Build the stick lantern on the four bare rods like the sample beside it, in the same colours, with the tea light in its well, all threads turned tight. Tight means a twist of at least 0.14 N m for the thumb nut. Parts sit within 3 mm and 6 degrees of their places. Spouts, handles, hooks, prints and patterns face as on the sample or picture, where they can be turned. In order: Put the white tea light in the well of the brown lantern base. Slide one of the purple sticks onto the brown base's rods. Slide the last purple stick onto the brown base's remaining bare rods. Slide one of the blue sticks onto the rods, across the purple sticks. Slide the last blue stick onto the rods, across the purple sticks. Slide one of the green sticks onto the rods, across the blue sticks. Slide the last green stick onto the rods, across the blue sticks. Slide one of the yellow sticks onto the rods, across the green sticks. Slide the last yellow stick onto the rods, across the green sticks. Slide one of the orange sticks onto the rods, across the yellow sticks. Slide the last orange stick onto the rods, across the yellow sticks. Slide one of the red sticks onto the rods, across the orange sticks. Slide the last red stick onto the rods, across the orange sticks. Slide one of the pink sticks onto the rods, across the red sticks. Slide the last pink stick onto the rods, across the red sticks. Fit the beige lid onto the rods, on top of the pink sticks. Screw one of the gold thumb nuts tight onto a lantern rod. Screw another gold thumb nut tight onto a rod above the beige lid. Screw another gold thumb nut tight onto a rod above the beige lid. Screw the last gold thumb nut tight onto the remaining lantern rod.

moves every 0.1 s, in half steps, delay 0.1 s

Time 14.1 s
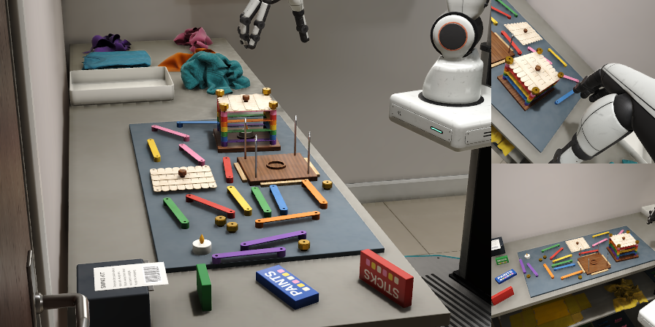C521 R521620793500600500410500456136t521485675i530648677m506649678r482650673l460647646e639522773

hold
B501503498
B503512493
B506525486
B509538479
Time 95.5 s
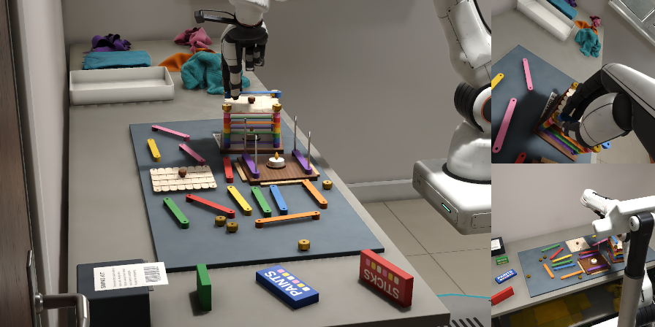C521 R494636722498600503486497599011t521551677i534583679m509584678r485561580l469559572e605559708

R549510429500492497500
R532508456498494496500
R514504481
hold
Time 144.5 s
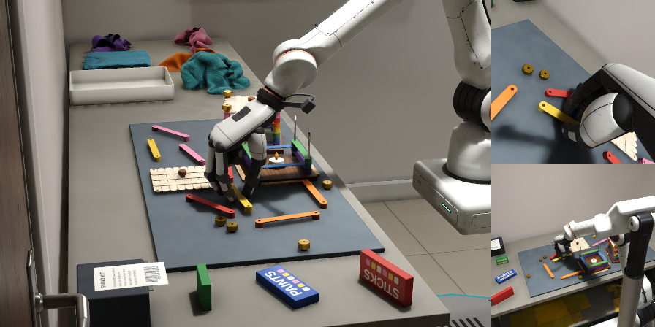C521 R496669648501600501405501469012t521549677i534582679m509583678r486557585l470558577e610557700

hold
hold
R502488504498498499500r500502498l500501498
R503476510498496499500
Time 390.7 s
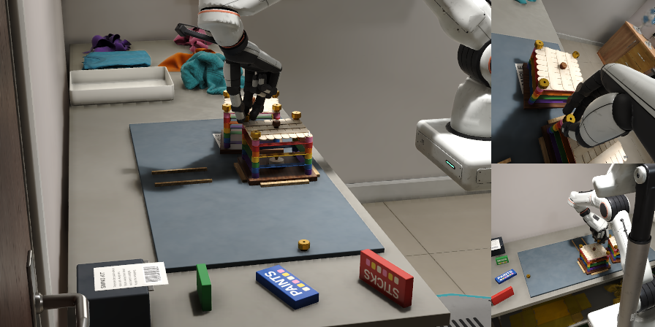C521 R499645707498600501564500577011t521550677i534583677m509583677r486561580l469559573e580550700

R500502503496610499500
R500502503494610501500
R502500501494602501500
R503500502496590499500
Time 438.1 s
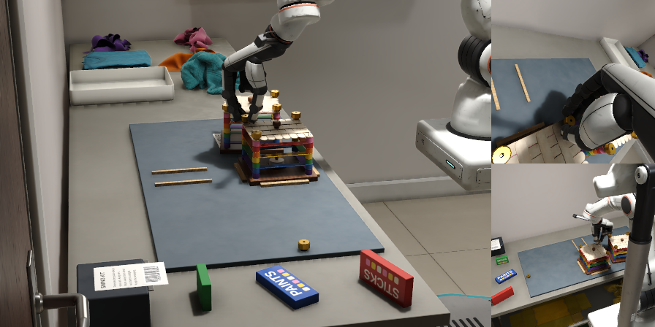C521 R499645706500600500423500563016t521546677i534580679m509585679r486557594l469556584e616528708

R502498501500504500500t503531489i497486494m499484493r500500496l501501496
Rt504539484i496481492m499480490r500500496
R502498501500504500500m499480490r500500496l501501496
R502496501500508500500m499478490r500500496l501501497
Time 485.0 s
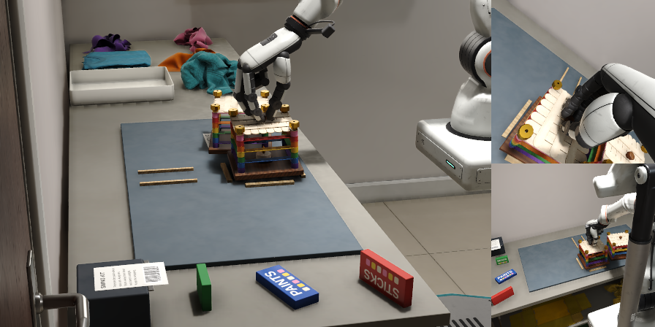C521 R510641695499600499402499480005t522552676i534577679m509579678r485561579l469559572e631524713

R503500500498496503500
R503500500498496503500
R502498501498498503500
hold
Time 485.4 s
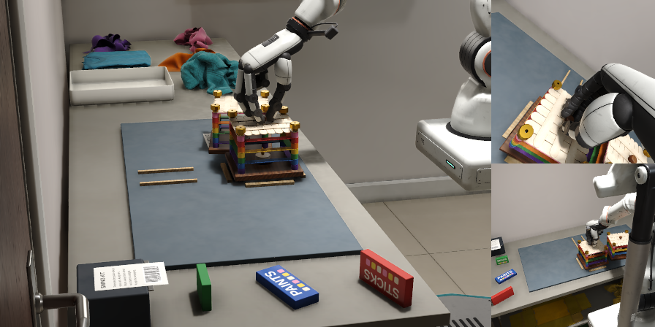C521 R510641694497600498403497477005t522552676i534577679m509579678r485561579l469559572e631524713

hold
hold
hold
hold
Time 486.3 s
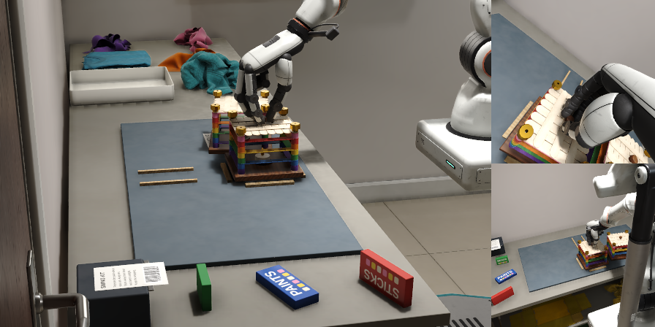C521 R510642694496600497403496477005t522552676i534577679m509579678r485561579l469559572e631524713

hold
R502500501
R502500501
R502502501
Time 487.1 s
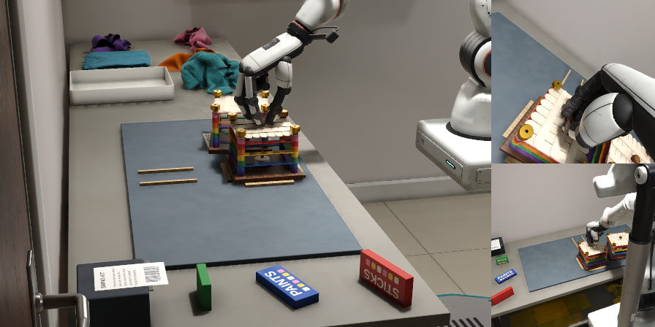C521 R510643694496600497403496477005t521552676i534577679m509579678r485561579l469559572e630524713

R502500501
R502500501
hold
R502498501
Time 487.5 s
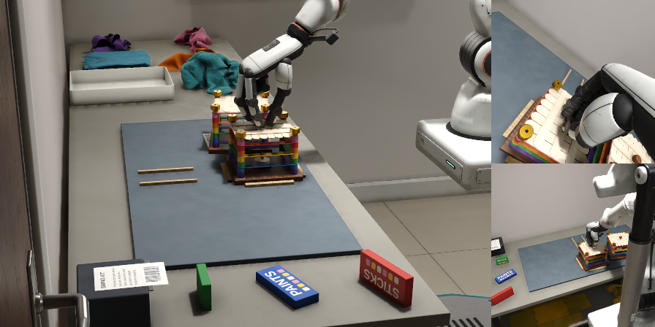C521 R510644694496600497403496477005t521552676i534577679m509579678r485561579l469559572e630524713

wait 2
R502500501t502522492i497486494m499489494
Rt501508497i499495498m500496498
Rt500499500i500501500m500501500
Rt500499500i499502500m500501500
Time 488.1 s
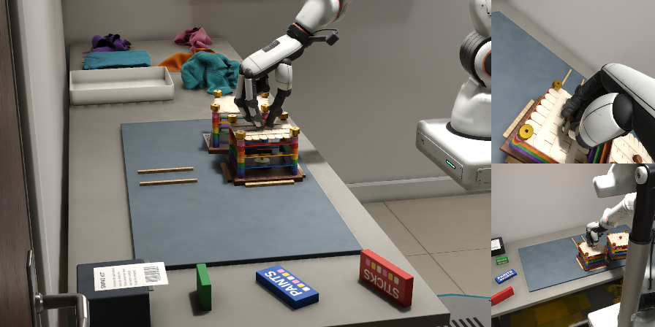C521 R510644694496600497403495477006t521551676i534577678m509580678r485561579l469559572e630524713

Rt500498500i499502500m500502500
Rt500498500i499502500m500502500
Rt500495500i500505500m500505500r500499501l500499501
Rt500488500i501516500m500512500r500498506l501498505
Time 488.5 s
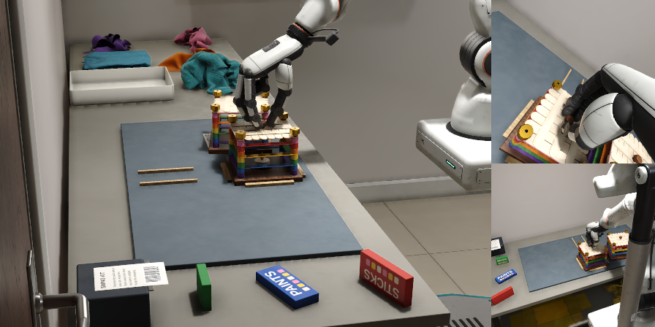C521 R510644694496600497403496477011t521549676i534581679m509582678r485561579l469559572e630524713

Rt500487501i500514499m500510500r500498505l500498504
Rt500488500i500507499m500505500r500498509l501498508
Ri499499499r500500506l501499505
R503496500t500494501i500497500r500500505l501500504
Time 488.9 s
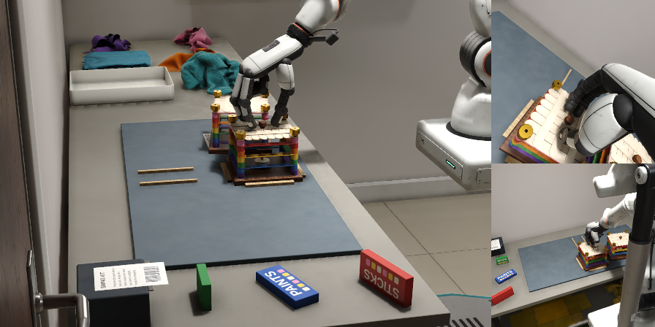C521 R510644694496600497403496477034t521538676i534594678m509592678r486558587l469556579e630524713

R502490501500498500500t500497501r500500503l501500502
R502482501500490500500t500501501r500500503l500500502
R502476501500484500500t500507500r500500502l500500502
R500478500500484500500t500507500r500499502l501500502
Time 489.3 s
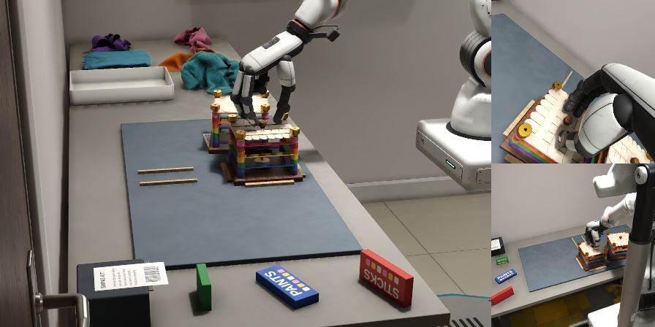C521 R510642694496600497404496472036t521535677i534592678m509592678r486558592l469556583e630524713

R503484500500486500500l501499501
R507492498500482500500l501499501
R509492494502474501500t500501500
R510494493502464501500
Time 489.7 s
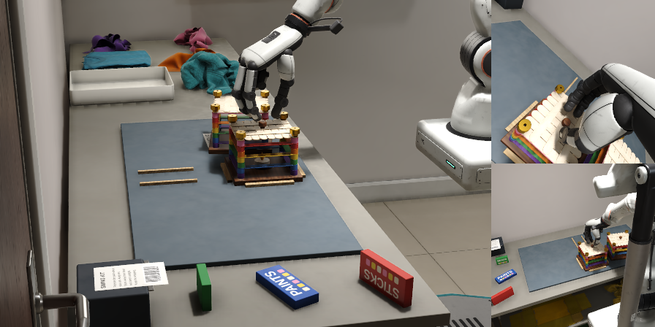C521 R511639694497600498409496459030t522541677i534592678m509592678r486557593l470555584e631524714

R513496492500456500500
R517496490501448498500
R518496489501442498500
R521498488501438498500
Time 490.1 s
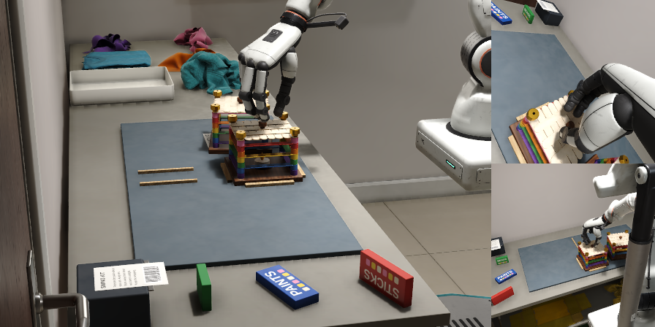C521 R514638691497600499428497430029t522541677i534592678m509592678r486557594l470555584e628525714

R521498488501434498500
R522496486501432498500
R522496486502430497500
R523498485501430496500
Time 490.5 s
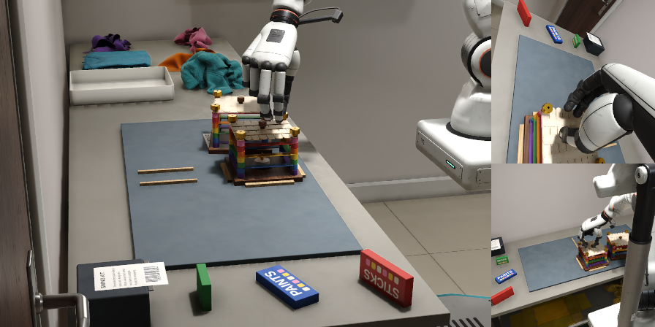C521 R518638688497600499470498405029t522541677i534592678m509592678r486557594l470555584e619526715

R522500484501430496500
R522500486502430497500
R522502486502432497500
R522506486504434495500
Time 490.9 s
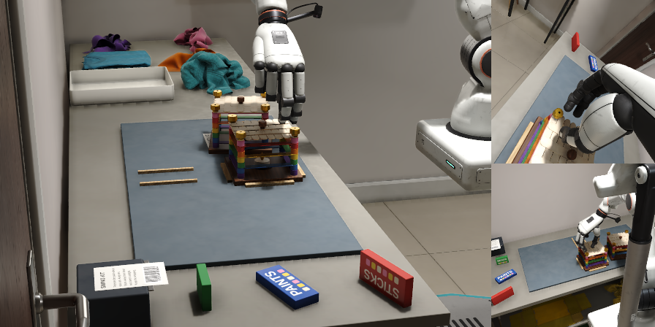C521 R523637685497600499522500403029t522541677i534592678m509592678r486557594l470555584e608530715

R519508487504438495500
R517508490502452494500
R512506494501468496500
R507504498501484498500
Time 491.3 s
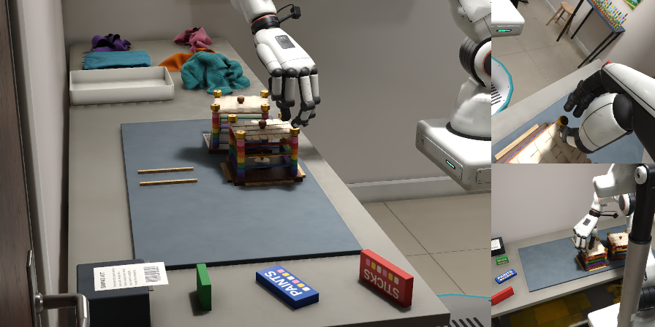C521 R526639682499600499559500419029t522541677i534592678m509592678r486557594l470555584e599534712

hold
hold
R500498503501500498500
hold
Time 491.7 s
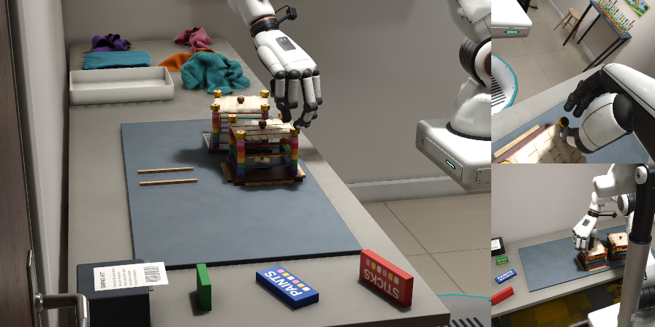C521 R527640682500600500563500422029t522541677i534592678m509592678r486557594l470555584e598535711

hold
R504508501
R506518502
R506520502
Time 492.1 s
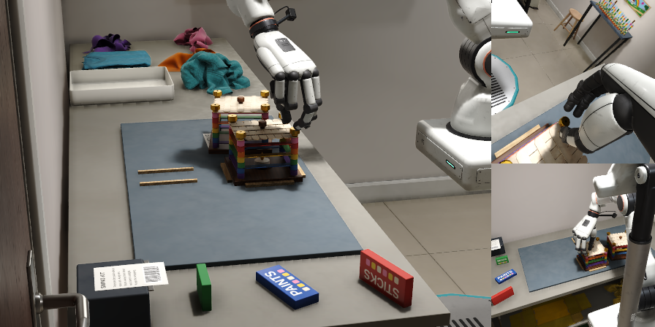C521 R527641682500600500563500422029t522541677i534592678m509592678r486557594l470555584e597535711

R503516502
R502510501
R502504501
R503500500
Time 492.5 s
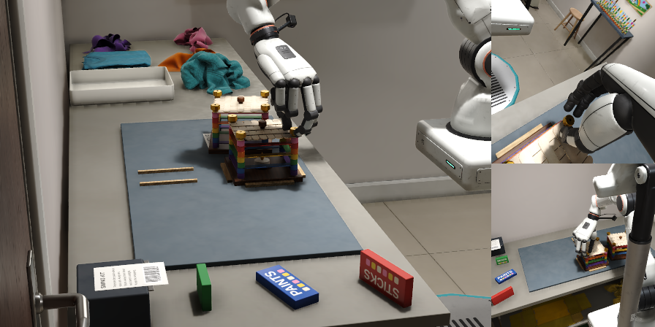C521 R527644682500600500563500422029t522541677i534591678m509592678r486557594l470555584e596536711

hold
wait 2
R500498503499504502500t500505500i500495500m500495500
R500498503499508502500
R502498501500508500500t500505500i500495500m500495500
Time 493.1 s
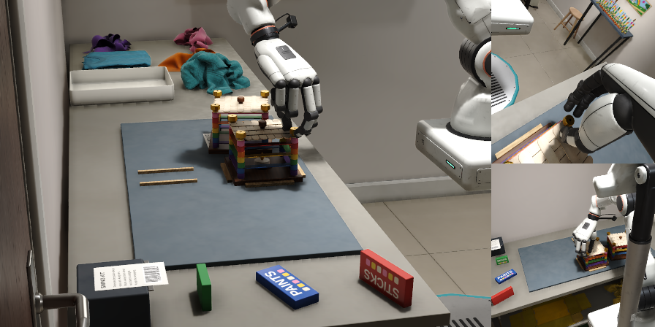C521 R527644682500600500562500422027t522542677i534591678m509591678r486557594l470555584e596536711

R502498501500508500500t500505500i500495500m500495500
R502498501500508500500t500505500i500495500m500495500
R502498501500508500500t500505500i500495500m500495500
R502498501500512500500t500501500i500499500m500499500
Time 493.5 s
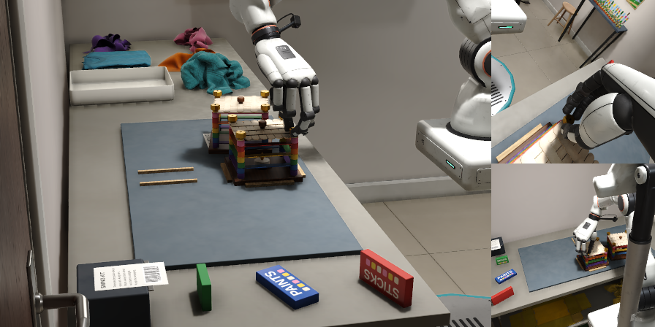C521 R527644682500600500557500418015t522548677i534584678m509584678r486557594l470555584e597535712

R502498501500522500500t500508497i499497498m500497498r500500499l500500499
R504500501499554502500t501514495i498494497m500494497r500500496l501500496
R504500501499588502500t502519494i498491497m500492496l501501496
R504496501499604502500r500500496l501501496
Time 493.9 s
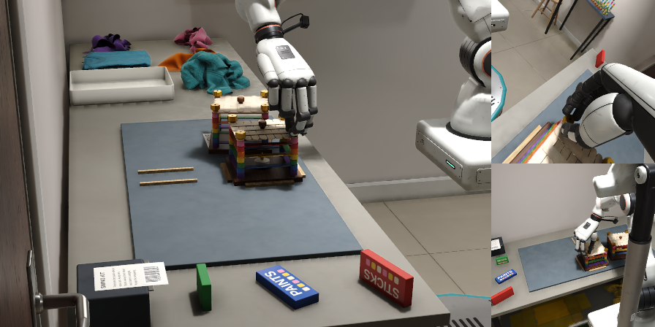C521 R527645682501600501538500407012t521549677i534583678m509583677r486557592l470555583e602533713

R503496500500606503500t502517495r500500496l501501496
R503498500500598503500r500501496
R504498501499592504500r500501496l501501497
R503496500499582504500r500501496l500501497
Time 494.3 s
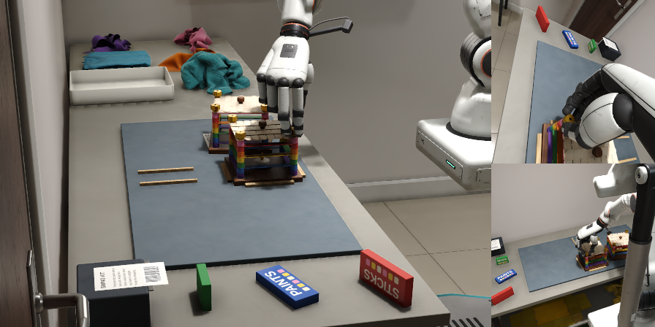C521 R527644682502600501463501407011t521550676i534582678m509583677r486557587l470557578e622526714

R503498500502572504500
R503498500502558504500r500501496l500501497
R503498500500548503500
R503498500502540501500
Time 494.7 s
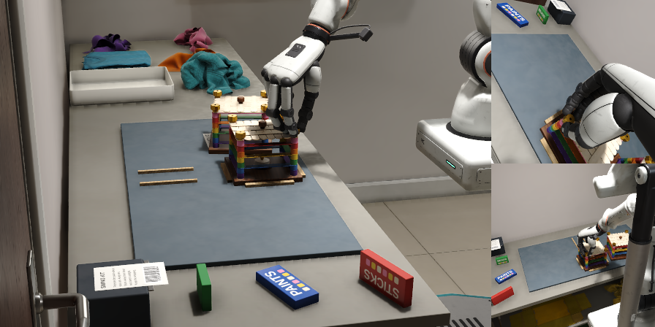C521 R527644682501600500420501440011t521550676i534582678m509583677r486558583l470558575e637524713

R500498500502534501500r499502498l500501499
R500498500502528501500
R500498500502524501500
R500498500502522501500
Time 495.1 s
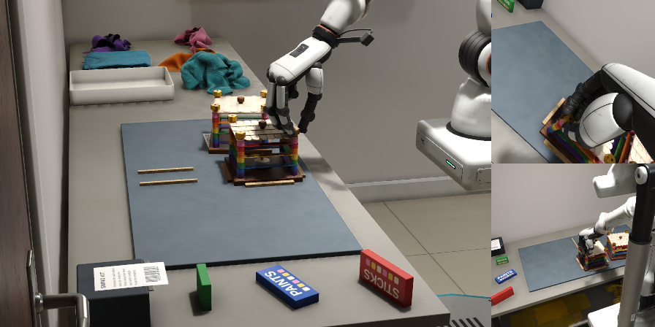C521 R528644682501600500407500463011t521550676i534582678m509583677r486560580l469559573e642523714

R500498500502520501500
R500498500500520500500
R500498500500520500500
R500498500500522500500
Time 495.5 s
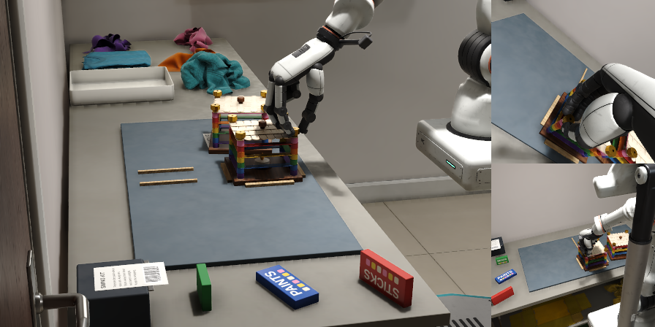C521 R528644682500600500402500478011t521550676i534582678m509583677r486560580l469559573e643524714

R502498501500524500500
R502498501500526500500
R500498500502532501500
R500498500503540500500
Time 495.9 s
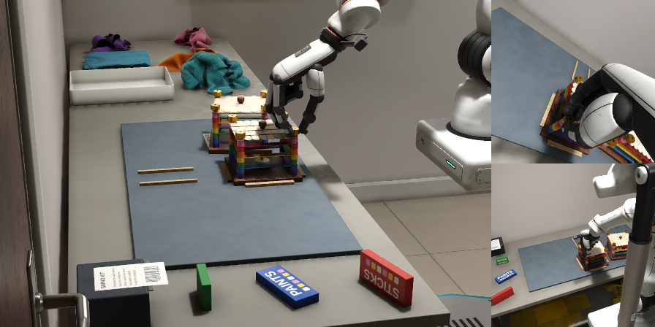C521 R528644681500600499400500496011t521550676i534583678m509583677r486560580l469559573e644524714

R500498500501550498500
R499498502500568500500
R499498502502584501500
R497498500503594500500
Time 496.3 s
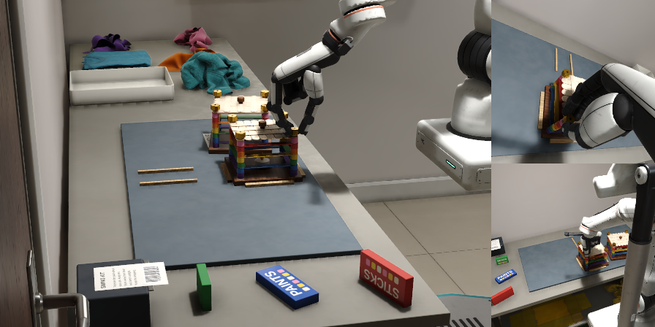C521 R527644681500600499406500533011t521550676i534582678m509583677r486560580l469559573e639524712

R497500500501600498500
R499502502501606498500t503517495r500501499
R500502503501610496500
R500504503501612496500
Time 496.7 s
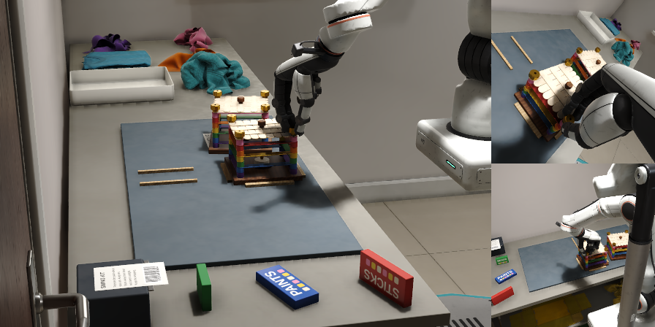C521 R527644681498600500453499588011t521550677i534582678m509583677r486560580l469559573e623526702

R500504503500614497500
R500502503500612497500
R500502503498614496500
R500502503498612496500
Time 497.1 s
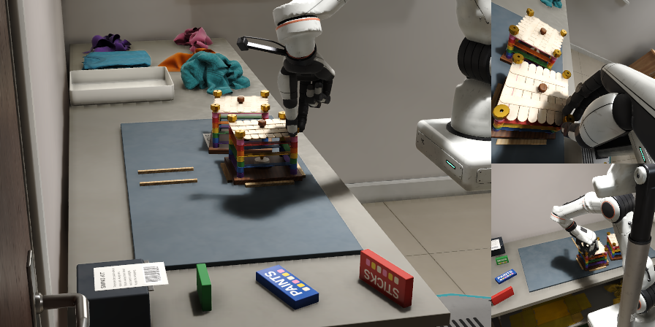C521 R527644682498600501534500594011t521550677i534582678m509583677r486561579l469559572e604535693

R502502504497614498500
R502500504496612499500
R502500504496612499500
R502498504496608499500
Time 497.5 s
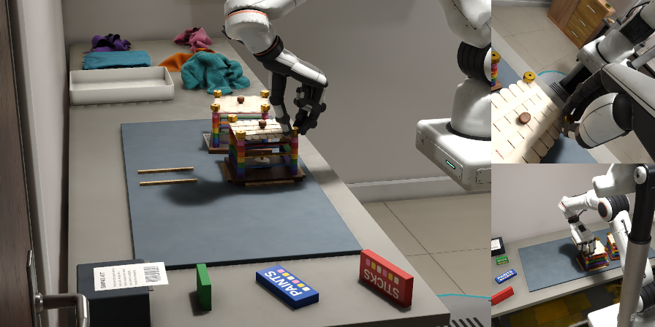C521 R527644682499600502593500538011t522550677i534582678m509583677r486561579l469559572e590542696

R502498504496602499500
R503498502496570499500
R502496501494528501500
hold
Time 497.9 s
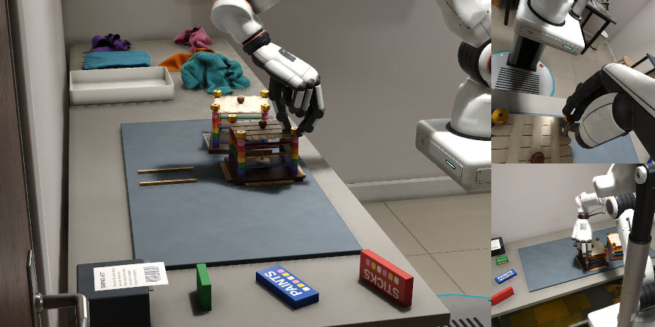C521 R527645682500600502595500469011t521550677i534582678m509583677r486561579l469559572e588542704

hold
R502498501497496500500t503514495i498493497m499494497
R502498501498492499500t501506498i499497499m500497499
R503498500500492500500t500499500i500501500m500501500
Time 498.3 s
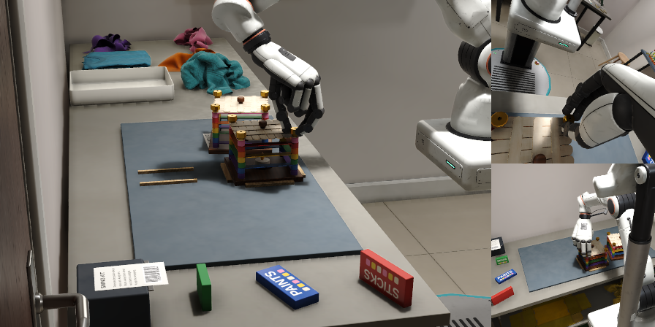C521 R527644682500600500595500468011t522550677i534583678m509583677r486561579l469559572e589542705

R503498500500490500500t500499500
R502496501500486500500t500499500i500502500m500502500
R500498500500478500500t500498500i500502500m500503500
R502496501500446500500t500496500i500505500m500505500r500500501l500500501
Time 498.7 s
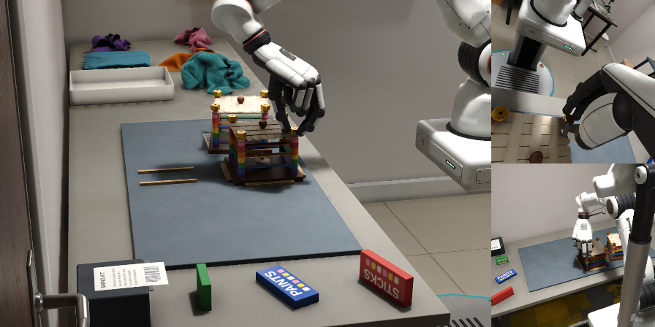C521 R527644682500600500597500476015t522548677i534585678m509585678r486561579l469559572e588542704

R502496501500412500500t500494500i500507500m500508500r500496504l500500504
R501496498500394500500i500505500r500497509l501497507
R501496498502390501500t499497500m500502500r500499506l501498505
R501498498503388500500r500500504l502496505
